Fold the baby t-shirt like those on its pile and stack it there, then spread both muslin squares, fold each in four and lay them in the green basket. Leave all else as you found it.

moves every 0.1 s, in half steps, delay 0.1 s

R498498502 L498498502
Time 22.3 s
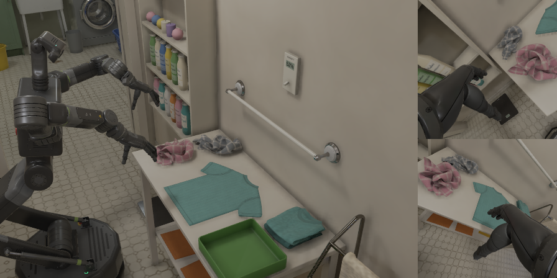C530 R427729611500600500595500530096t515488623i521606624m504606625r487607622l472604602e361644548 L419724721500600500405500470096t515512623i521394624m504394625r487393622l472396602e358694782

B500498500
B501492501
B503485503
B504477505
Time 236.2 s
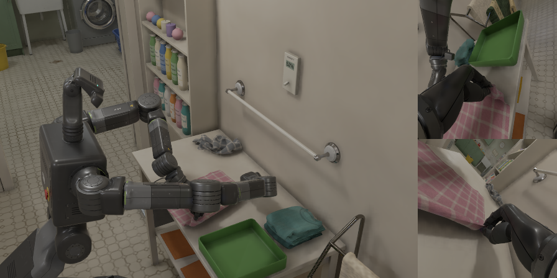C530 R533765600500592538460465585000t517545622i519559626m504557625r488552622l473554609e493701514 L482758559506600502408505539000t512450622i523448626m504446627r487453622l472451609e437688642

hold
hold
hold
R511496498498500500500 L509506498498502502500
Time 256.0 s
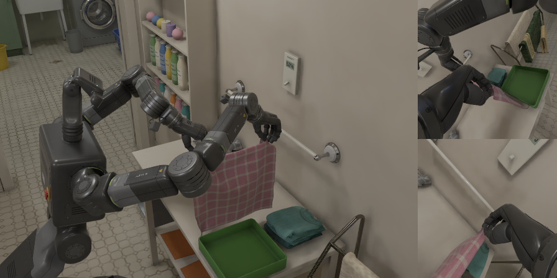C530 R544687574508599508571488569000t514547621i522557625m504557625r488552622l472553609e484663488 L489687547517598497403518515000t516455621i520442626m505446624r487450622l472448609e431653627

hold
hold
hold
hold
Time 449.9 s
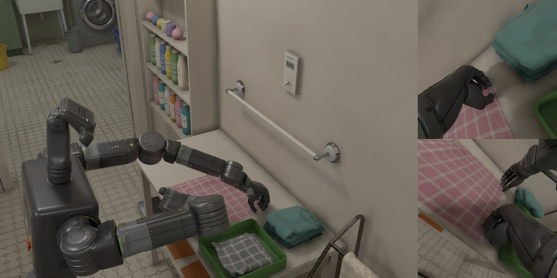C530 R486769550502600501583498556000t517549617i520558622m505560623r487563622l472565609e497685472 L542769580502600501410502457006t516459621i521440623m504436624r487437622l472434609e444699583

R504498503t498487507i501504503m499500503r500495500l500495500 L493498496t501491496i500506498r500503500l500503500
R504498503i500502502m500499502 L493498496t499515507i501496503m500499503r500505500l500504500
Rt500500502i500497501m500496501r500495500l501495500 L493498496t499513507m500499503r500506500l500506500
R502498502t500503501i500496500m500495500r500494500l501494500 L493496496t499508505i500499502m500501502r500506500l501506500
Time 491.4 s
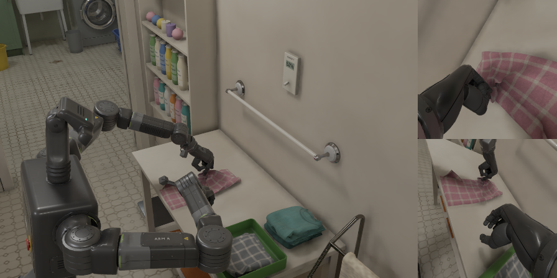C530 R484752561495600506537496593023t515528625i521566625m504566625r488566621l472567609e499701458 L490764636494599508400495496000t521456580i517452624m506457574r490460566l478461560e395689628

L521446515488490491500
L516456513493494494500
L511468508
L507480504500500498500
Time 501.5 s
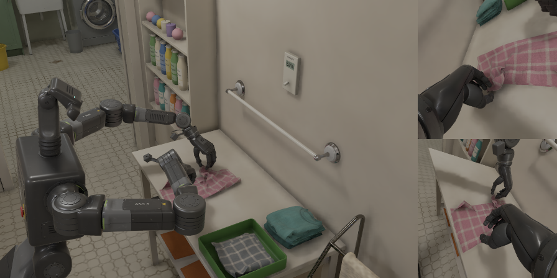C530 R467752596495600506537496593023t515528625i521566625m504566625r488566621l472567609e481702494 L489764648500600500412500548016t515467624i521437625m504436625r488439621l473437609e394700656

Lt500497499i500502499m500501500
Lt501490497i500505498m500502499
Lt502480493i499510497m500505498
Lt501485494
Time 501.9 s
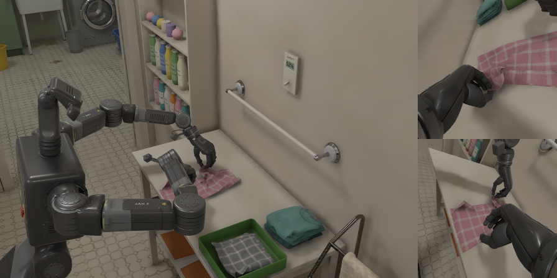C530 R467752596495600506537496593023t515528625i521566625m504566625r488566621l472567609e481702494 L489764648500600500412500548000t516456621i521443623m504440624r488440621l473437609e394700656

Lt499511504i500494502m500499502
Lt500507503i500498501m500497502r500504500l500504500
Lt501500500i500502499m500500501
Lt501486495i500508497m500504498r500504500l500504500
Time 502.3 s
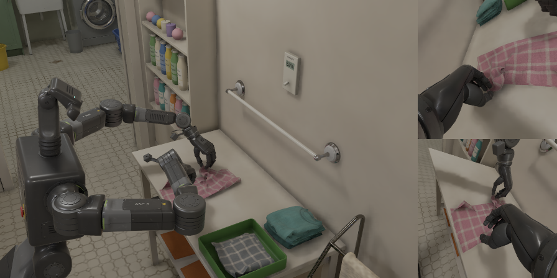C530 R467752596495600506537496593023t515528625i521566625m504566625r488566621l472567609e481702494 L489764648500600500412500548007t515462624i521440625m504439625r488442621l472440609e394700656

Lt499503501i501500501m500502500r500499500l500499500
Lt499504501i500497501r500501500l500501500
Lt500497499i500502500m500501500
Lt502486495i499507497m500504498r500502500l500502500
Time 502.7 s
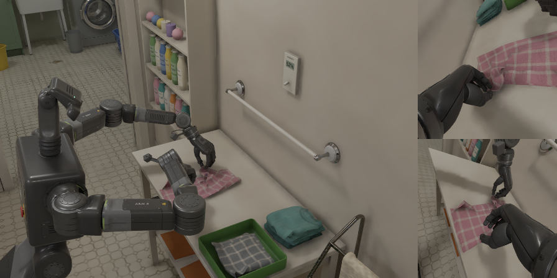C530 R467752596495600506537496593023t515528625i521566625m504566625r488566621l472567609e481702494 L489764648500600500412500548004t515460623i521441625m504441625r488443621l472441609e394700656

Lt500504502i500500501m500501501r500498500l500499500
Lt500505502i500499501m500499501r500501500l500501500
Lt501498499i500503499m500501500r500503500l500502500
Lt500504501i500501500m501500500r500499500l500498500
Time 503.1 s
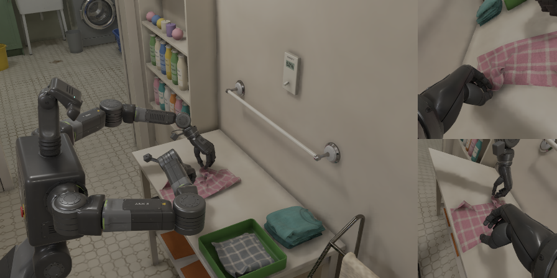C530 R467752596495600506537496593023t515528625i521566625m504566625r488566621l472567609e481702494 L489764648500600500412500548003t515460624i521442625m504443625r488444622l472442609e394700656

Lt500501501i500502500m500502500r500502500l500502500
Lt499500502i500503501m500504501r500505500l500505500
Li500504500r500505500
Lt500495500i500505500m500505500r500505500l501506500
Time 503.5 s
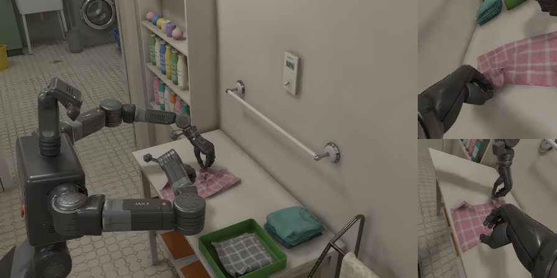C530 R467752596495600506537496593023t515528625i521566625m504566625r488566621l472567609e481702494 L489764648500600500412500548000t515460625i521446626m504446626r488449622l472447609e394700656

Lt500494500i500506500m500506500r500504500
Lt500493499i500506499m500506499
Lt501491497m500503498
Lt502477492i499513495m501508496l500501500
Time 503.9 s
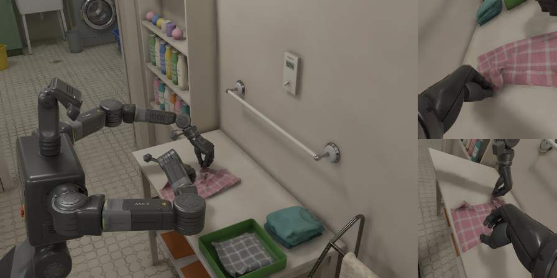C530 R467752596495600506537496593023t515528625i521566625m504566625r488566621l472567609e481702494 L489764648500600500412500548000t515460626i521448626m504450627r488453622l473450609e394700656

Lt504466485i498518492m501511495
Lt504462483i498520491m501512495
Li497519491m501510495
hold
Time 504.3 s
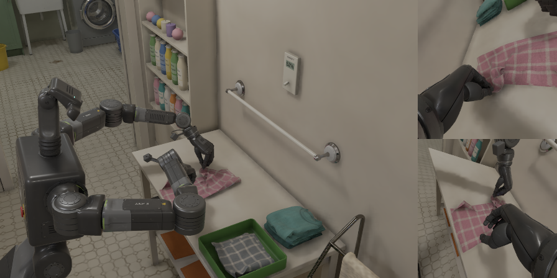C530 R467752596495600506537496593023t515528625i521566625m504566625r488566621l472567609e481702494 L489764648500600500412500548000t512453624i522450626m503453626r488453622l473451609e394700656

hold
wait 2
R491498512500494500500t500499500i500501500r500501500l501501500 L507490497500498498500
R483498525498490498500t500498500i500502500m500502500r500502500l501502500 L515484495499496494500
R479498532498486498500 L522480494500496492500
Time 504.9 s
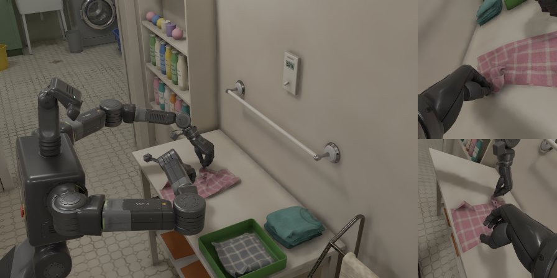C530 R466752597495600506536496593023t515528625i521566625m504566625r488566621l472568609e481702495 L490763648500600500412500548000t513452624i522450626m504453626r488453622l473451609e394700656

R479500530498486498500t500498500i500502500m500502500r500502500l500503500 L522482494500496492500
R479500530498486498500i500501500 L522482494500496492500
R480500528498488498500t500498500i500501500m500502500r500502500l500502500 L522484492498494491500
R481500531498488498500i500501500 L522486494498494491500
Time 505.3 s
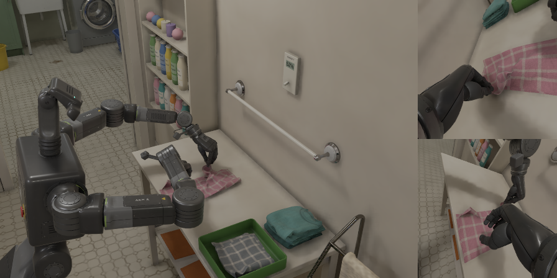C530 R462752604496600504527497596027t515526625i521568625m504568625r488569621l473571609e480702502 L495760648506600500411506545000t513452624i522450626m504453626r488453622l473451609e395700655

R481502531498486498500t500498500i500502500m500502500r500502500l500502500 L522488494500496492500
R482502529498486498500 L522488494500496492500
R482502529498486498500t500498500i500502500m500501500l500502500e491494535 L522488494500496492500
R482502529498488498500i500501500 L522490494500494492500
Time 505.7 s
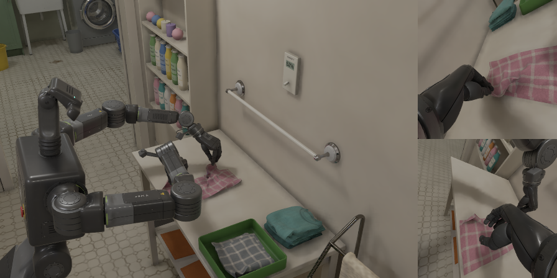C530 R458753610497600502517499598031t515524624i521570625m504570625r488571621l473573609e478702509 L500758647512599499410511542000t513452624i522449626m504453626r488453622l473451609e397700654

R482502529498490498500t500498500i500501500m500501500r500501500l500501500 L522490492499494494500
R482504527500490498500 L522492494499496494500
R484504527500490498500i500501500m500501500r500502500l500501500 L522492494500496492500
R484506527500490498500t500499500m500501500r500501500 L522494494500496492500
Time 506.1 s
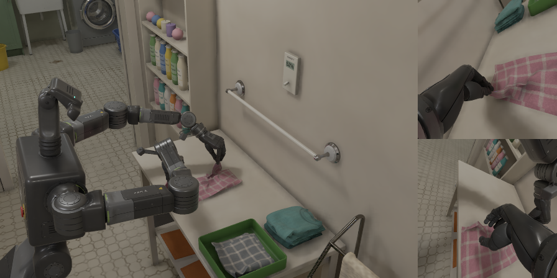C530 R454754617499600501508500600034t515522624i521571625m504571625r488572621l473574609e476701518 L505756646518598499409517539000t513452624i522449626m504453626r488453622l473451609e400701652

R485506525498492498500 L522492494500496492500
R491504514 L513494497
R495500503500498500500 L505496495500498498500
hold
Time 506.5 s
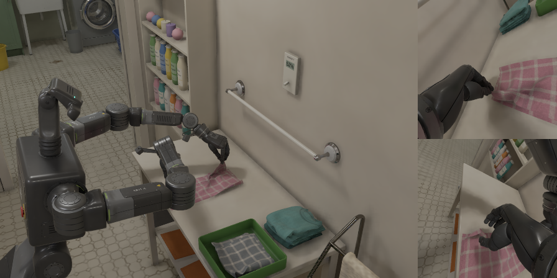C530 R452756622500600499504501600036t515522624i521572625m504572625r488573621l473574609e474702522 L509756646522598498409521537000t513452624i522449626m504453626r488453622l473451609e401702650

hold
hold
R498506498500494500500
R498514498500488500500t500501500r500499500l500499500
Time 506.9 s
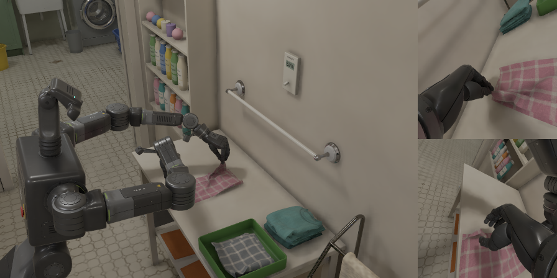C530 R452756622500600500503500600036t515522624i521572625m504572625r488573621l473574609e474702522 L509756645522598499409521536000t513452624i522449626m504453626r488453622l473451609e401702650

R498518498500486500500i500499500m500499500 L498496498
R496518497502488500500t500502500i500498500m500498500r500498500
R496518497502492500500t500505499m500499500l500499500
R498514498t500502500m500498500r500498500l500498500
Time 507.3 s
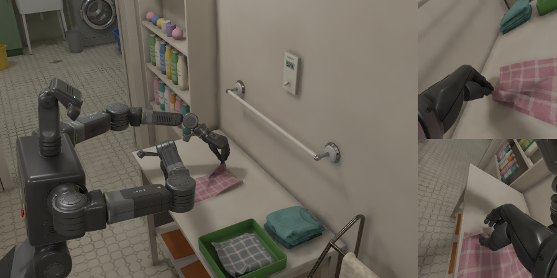C530 R452759622500600500494500600034t515523624i521571625m504571625r488572621l472574609e473705522 L509756646522598499409521536000t513452624i522449626m504453626r488453622l473451609e401702650

R500512498t500503500i500499500m500499500
R498510498t501506499i500497500m500498500
R498506498t500499500i500499500m500499500
hold
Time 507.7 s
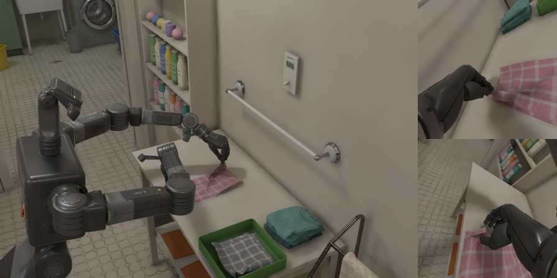C530 R452763622500600500493500600027t515527624i521569625m504570625r488570621l472572609e473707522 L509755645522598499409521536000t513452624i522449626m504453626r488453622l473451609e401702650

Ri500501500
Rt500501500i500498500m500498500r500498500l500497500
Rt500503500i500498500m500499500r500497500
Rt501510498i500495499m500498499
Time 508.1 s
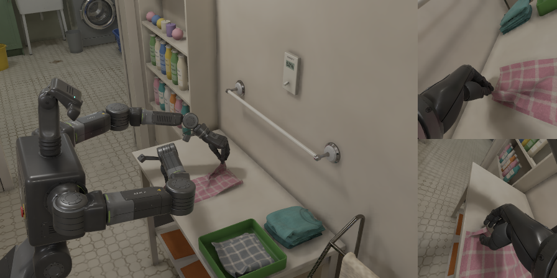C530 R452763622500600500493500600026t515526624i521567625m504568625r488568621l472570609e473707522 L509755646522598499409521536000t513452624i522449626m504453626r488453622l473451609e401702650

Rt500501500i500499500m500499500
Rt500506499i500496500m500498500r500497500l500497500
Rt499498501i500500501m500499501r500498500l500498500
Rt500501500i500499500r500495500l500495500
Rt501511497i500494498m500496499r500495500l500495500
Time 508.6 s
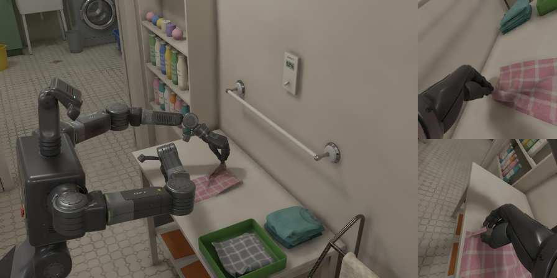C530 R452763622500600500493500600018t515532623i521564625m504566625r488565621l472567609e473707522 L509755646522598499409521536000t513452624i522449626m504453626r488453622l473451609e401702650

Rt502522493i500488496m500493498
Rt503525489i499486495m500492497l500498500
Rt502518492i499490497m500494498r500498500l500498500
Ri499490497m500496499r500497500l500497500
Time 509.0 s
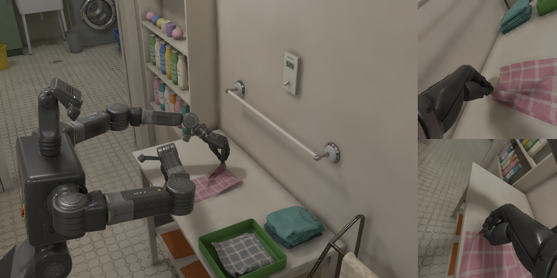C530 R452763622500600500493500600000t515548618i521557623m504558623r488560621l472562609e473707522 L509755645522598499409521536000t513452624i522449626m504453626r488453622l473451609e401702650

Ri500489496
Rt503512495i500488496m500497500r500497500l500497500
Ri499487495m501497499r500497500l500497500
Rt503512494m501496499
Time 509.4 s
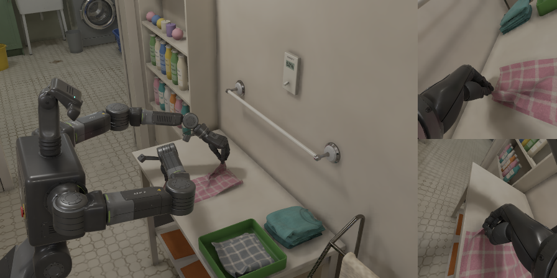C530 R452763622500600500493500600000t515551618i521556624m504556623r488557621l472559609e473707522 L509755645522598499409521536000t513452624i522449626m504453626r488453622l473451609e401702650

Rt503513494i499486495m500496499r500498500l501498500
Rr500498500
Ri500485495m500496499l500498500
Rt504514493i499485494m501495498r500498500l500498500
Ri498485494l500498500
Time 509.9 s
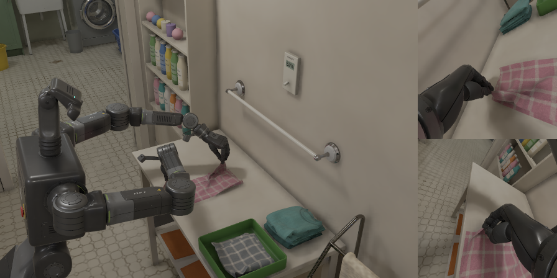C530 R452763622500600500493500600000t514552619i522555625m504554623r488553621l472555609e473707522 L509755645522598499409521536000t513452624i522449626m504453626r488453622l473451609e401702650

Ri498485494r500498500
Rm500495498
Rt505515492l500499500
R497494495i499484493m500494498 L500496498
R495486493e502486498 L502492498500500498500
R494480489 L505488497501500496500
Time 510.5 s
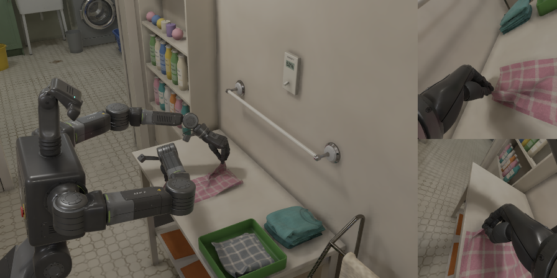C530 R452763622500600500493500600000t514552619i521555625m504554624r488551622l472553609e473707522 L509755646522598499409521536000t513452624i522449626m504453626r488453622l473451609e401702650

R493476486500502502500r500499500 L505486497
R493476484 L505488495501500496500
R495476485 L508486493501498496500
R495478483 L508486493501498496500
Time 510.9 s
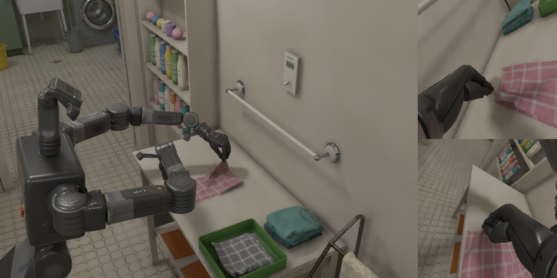C530 R450759620499600500494500600000t514552619i522555625m504553624r488550622l472553609e474704520 L511753645524597499410523537000t513452624i522449626m504453626r488453622l473451609e402702650

R498476481500500502500 L508482491501500496500
R498474481 L508482491501500496500
R498474481500502502500 L508482489501500496500e507488495
R498474481 L506482489501498496500e507488497
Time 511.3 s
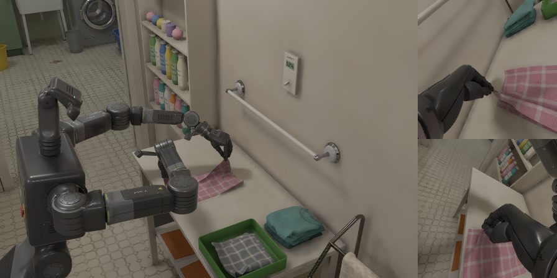C530 R450754616498600500494500600000t514552619i522555625m504553624r488550621l472553609e476702517 L513751644527596499410525536000t513452624i522449626m504453626r488453622l473451609e402701650

R500474480 L507482487e507492495
R501474478500500502500 L509480486501500496500e508494493
R503474476 L510478484
R503472474 L510476482501500496500
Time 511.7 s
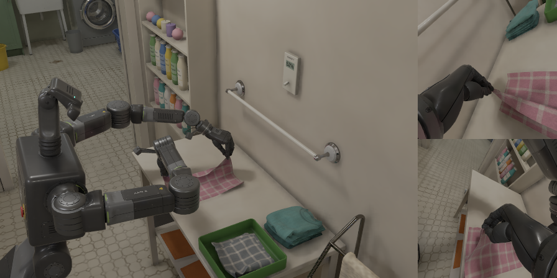C530 R450749613497600500495500600000t514552619i522555625m504553624r488550621l472553609e477699514 L515748642529596500411527536000t513452624i522449626m504453626r488453622l473451609e403698649

R504472472 L510476480
R506474471500502502500 L511476478500498498500
R507472469 L513474476501498496500
R507472467 L514476474
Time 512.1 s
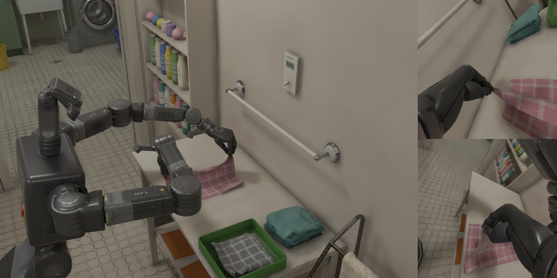C530 R451744607496600500495500600000t514552619i522555625m504553624r488550621l472553609e479697509 L517743639531595500411529536000t513452624i522449626m504453626r488453622l473451609e405696648

R507470467 L514474472501500496500
R509470465500500502500 L514472472
R512470464e507482465 L512470472
R508476471 L509476475500500498500
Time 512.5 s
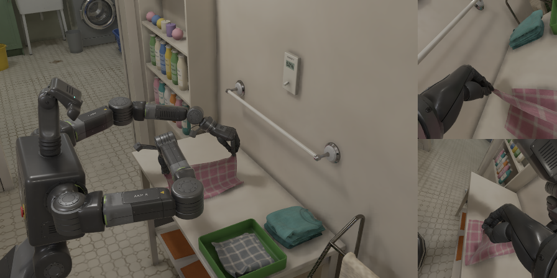C530 R453738600495600499496500600000t514552619i522555625m504553624r488550621l472553609e481693500 L521738633533594501412530536000t513452624i522449626m504453626r488453622l473451609e407692646

hold
R499494496500502500500
R498498500
L498498500
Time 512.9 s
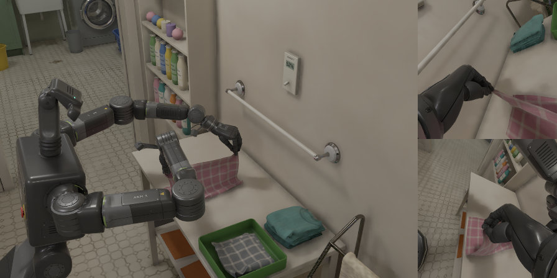C530 R454736597495600500496500600000t514552619i522555625m504553624r488550621l472553609e481692498 L522735631534594501412531536000t513452624i522449626m504453626r488453622l473451609e408692645

hold
hold
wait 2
R502492488502500500500 L505490485500500498500
R509488477 L512482472501500496500
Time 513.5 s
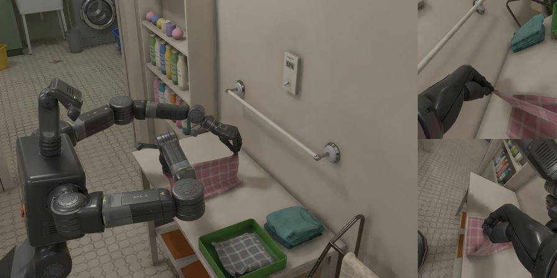C530 R454735597495600500497500600000t514552619i522555625m504553624r488550621l472553609e482692497 L523735630534594501412531536000t513452624i522449626m504453626r488453622l473451609e408692645

R512486470502500500500 L514478464501500494500
R510488469502500500500 L514480464499500494500
R510490473502500500500 L513486466499502494500e516490483
R509492475502500500500 L515490468e517492479
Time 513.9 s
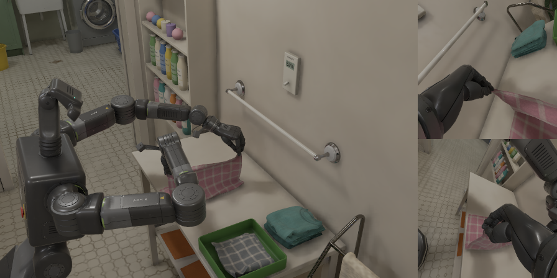C530 R457733592495600501497499600000t514552619i522555625m504553624r488550621l472553609e482692492 L526732624537593501413534536000t513452624i522449626m504453626r488453622l473451609e410690643

R509492475502500498500 L513492468499500496500e516500483
R509494475504500499500 L513496466499500494500e513506484
R509494477 L513496466499502494500e514504482
R509494477502500500500 L513496466499502494500e516502481
